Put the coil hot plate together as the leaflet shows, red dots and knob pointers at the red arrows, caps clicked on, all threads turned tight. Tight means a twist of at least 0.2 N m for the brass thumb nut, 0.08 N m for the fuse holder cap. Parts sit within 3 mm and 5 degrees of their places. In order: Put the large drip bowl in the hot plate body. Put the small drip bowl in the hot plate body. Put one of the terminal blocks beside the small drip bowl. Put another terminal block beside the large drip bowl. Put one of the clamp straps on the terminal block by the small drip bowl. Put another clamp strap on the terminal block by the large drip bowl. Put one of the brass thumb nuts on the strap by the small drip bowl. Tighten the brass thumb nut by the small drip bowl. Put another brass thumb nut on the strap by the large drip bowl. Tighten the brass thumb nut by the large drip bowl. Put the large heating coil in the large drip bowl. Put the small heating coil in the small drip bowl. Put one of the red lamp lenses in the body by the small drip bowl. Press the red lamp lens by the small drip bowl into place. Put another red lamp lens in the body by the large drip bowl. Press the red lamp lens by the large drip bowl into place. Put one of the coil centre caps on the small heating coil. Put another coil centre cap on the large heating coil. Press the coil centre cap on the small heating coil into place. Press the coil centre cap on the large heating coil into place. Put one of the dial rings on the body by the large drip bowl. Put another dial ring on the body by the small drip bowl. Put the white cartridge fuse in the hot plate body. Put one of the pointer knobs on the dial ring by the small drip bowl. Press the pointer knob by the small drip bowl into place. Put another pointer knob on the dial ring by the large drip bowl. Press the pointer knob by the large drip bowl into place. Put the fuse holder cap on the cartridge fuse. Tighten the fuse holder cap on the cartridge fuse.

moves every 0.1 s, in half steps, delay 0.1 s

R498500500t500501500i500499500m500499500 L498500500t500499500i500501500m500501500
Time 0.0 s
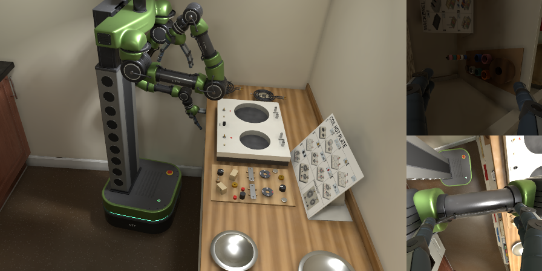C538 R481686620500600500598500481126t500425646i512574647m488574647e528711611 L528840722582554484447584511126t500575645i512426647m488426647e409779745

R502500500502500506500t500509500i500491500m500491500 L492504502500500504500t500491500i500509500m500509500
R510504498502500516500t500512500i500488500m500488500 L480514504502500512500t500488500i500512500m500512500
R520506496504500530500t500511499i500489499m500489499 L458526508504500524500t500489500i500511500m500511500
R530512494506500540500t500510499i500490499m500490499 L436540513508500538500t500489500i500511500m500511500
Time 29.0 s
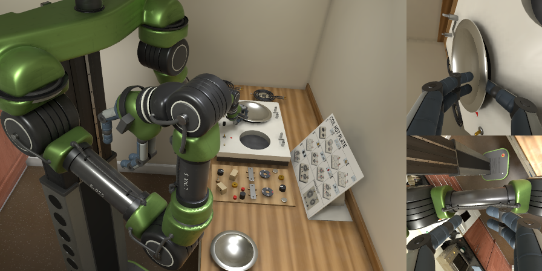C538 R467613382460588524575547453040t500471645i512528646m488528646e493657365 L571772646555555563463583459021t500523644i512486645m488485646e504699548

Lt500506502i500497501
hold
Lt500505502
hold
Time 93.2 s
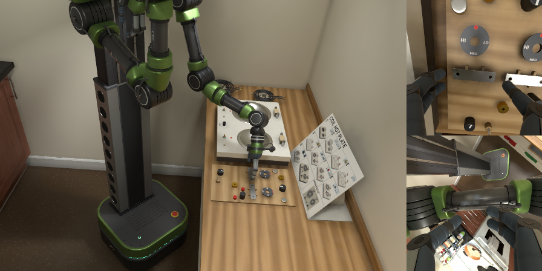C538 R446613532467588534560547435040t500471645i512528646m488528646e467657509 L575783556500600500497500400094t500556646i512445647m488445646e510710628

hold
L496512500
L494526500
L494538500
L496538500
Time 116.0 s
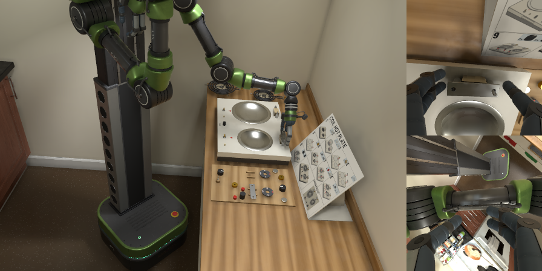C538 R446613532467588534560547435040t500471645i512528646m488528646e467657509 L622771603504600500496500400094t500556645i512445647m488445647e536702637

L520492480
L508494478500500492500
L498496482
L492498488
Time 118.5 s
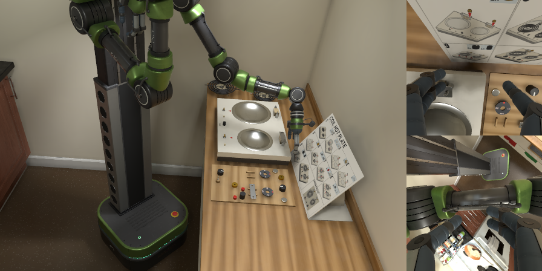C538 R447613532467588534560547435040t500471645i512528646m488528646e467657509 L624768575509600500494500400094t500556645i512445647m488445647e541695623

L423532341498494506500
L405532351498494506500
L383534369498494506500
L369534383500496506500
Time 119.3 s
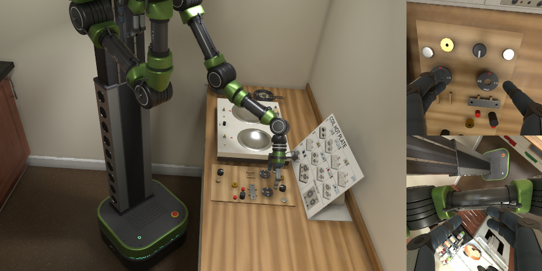C538 R446613532467588534560547435040t500471645i512528646m488528646e468657509 L593778535503600501498501400094t500556645i512445647m488445647e531695608

L402520471500504504500
L428514483
L458508492
L478504498
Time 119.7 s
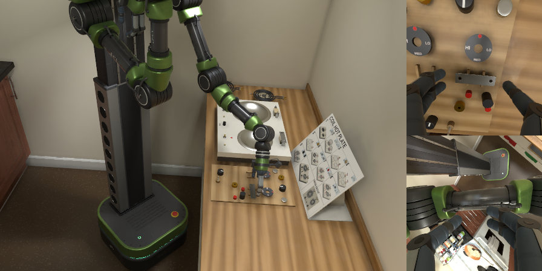C538 R446613532467588534560547435040t500471645i512528646m488528646e467657509 L575782528500600501497501400094t500556645i512445647m488445647e521700608

hold
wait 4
L500498504
hold
hold
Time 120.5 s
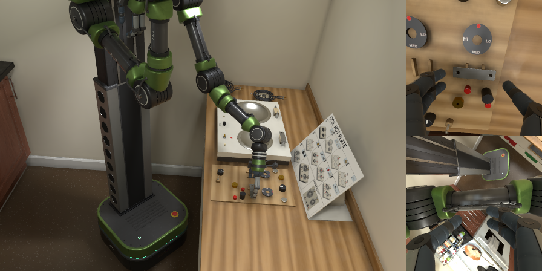C538 R446613532467588534560547435040t500471645i512528646m488528646e467657509 L574783528500600500496500400094t500556645i512445647m488445647e520701609

L500512502
L500526502
L500536502498500500500
L500540502
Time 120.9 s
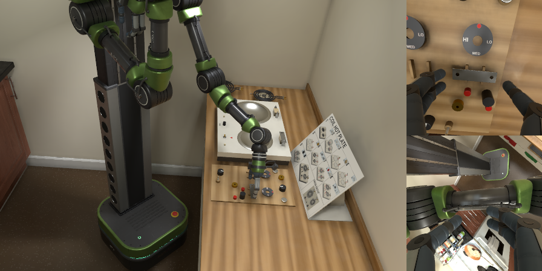C538 R446613532467588534560547435040t500471645i512528646m488528646e467657509 L574786528500600500496500400094t500556645i512445647m488445647e522700607

L498534502
L498526502
L498516502
L498510504
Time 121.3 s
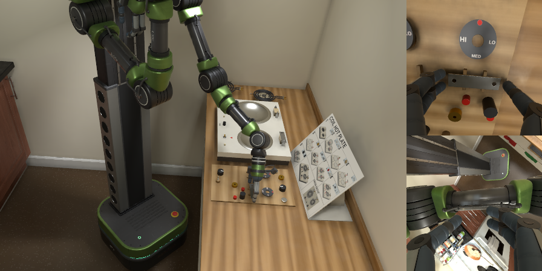C538 R446613532467588534560547435040t500471645i512528646m488528646e467657509 L574791528500600500497500400094t500556645i512445647m488445647e523698606

hold
hold
hold
L498500502
hold
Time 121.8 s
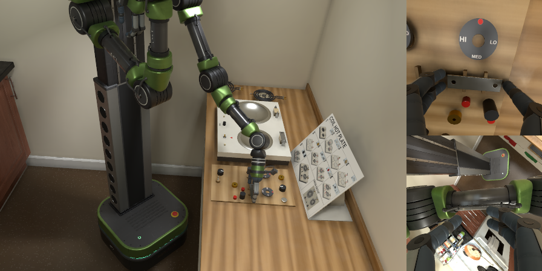C538 R446613532468588534560547435040t500471645i512528646m488528646e467657509 L574792528500600500497500400095t500556645i512445647m488445647e524697605

hold
Lt500495500i500505500m500505500
hold
Lt500495500i500505500m500505500
Lt500495500i500506500m500506500
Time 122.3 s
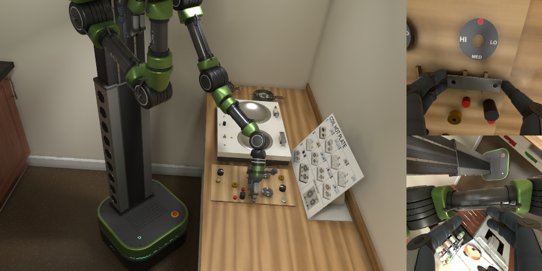C538 R446613532467588534560547435040t500471645i512528646m488528646e467657509 L574792528500600500497500400088t500552645i512447646m488448646e524697605

Lt500495500
Lt500500501i500501500m500501500
Lt500495501i500504501m500504501
Lt500491500i500508501m500508501
Lt500487500i500511501m500511501
Lt500488499
L498498502i500511500m500512500
L498494502
L498476504
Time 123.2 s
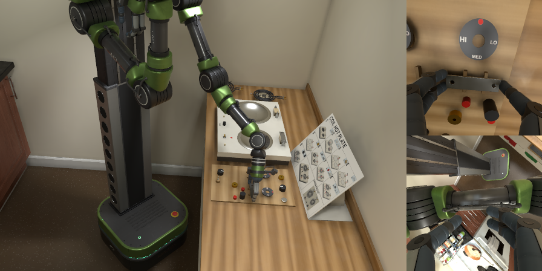C538 R446613532467588534560547435040t500471645i512528646m488528646e467657509 L574792528500600500496500400084t500549645i512448646m488449646e524697605

L500448510
L510424538
L523410578
L537416620
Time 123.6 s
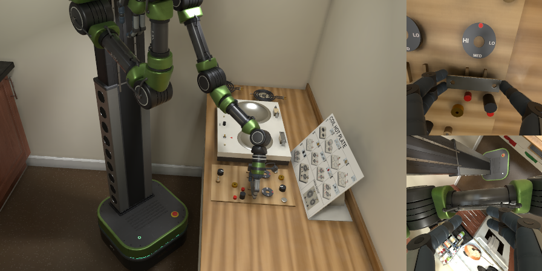C538 R446613531467588534560547435040t500471645i512528646m488528646e467657509 L575784531500600500496500400083t500549645i512449646m488449646e520703612

L547430650
L556450668
L560466675
L560474677502502500500
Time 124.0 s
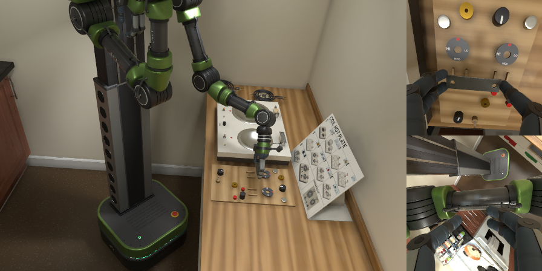C538 R446613532468588534560547435040t500471645i512528646m488528646e467657509 L581774550500600499497499400083t500549645i512449646m488449646e516708623

L560478677502504500500
L558478677502506500500
L558480677502506500500
L560480677502506500500
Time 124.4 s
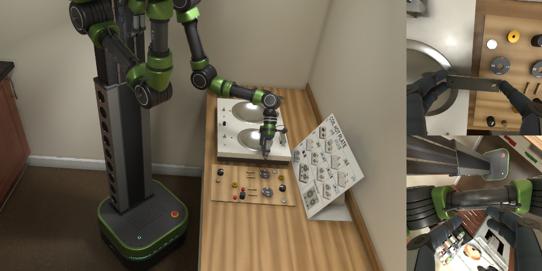C538 R446613532467588534560547435040t500471645i512528646m488528646e467657509 L592770581500600499495499400083t500549645i512449646m488449646e514711636

L560480677500506500500
L560478677
L560478677
L560478677502502500500
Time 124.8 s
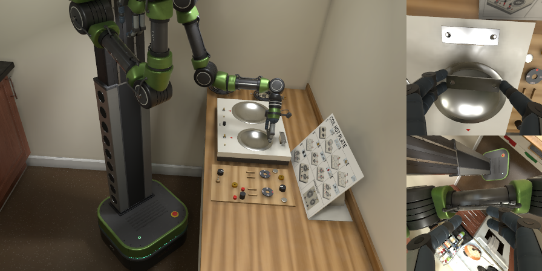C538 R446613532467588534560547435040t500471645i512528646m488528646e467657509 L602767609500600499492499400083t500549645i512449646m488449646e519710642

L560478677
L558478677502498500500
L558478675502496500500
L551482664502494500500
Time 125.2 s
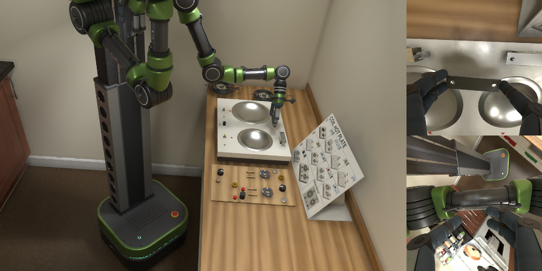C538 R446613532467588534560547435040t500471645i512528646m488528646e467657509 L612764637500600499492499400083t500549645i512449646m488449646e528706650

L545488646502494500500
L535498616502494500500
L525510582
L514514548502496500500
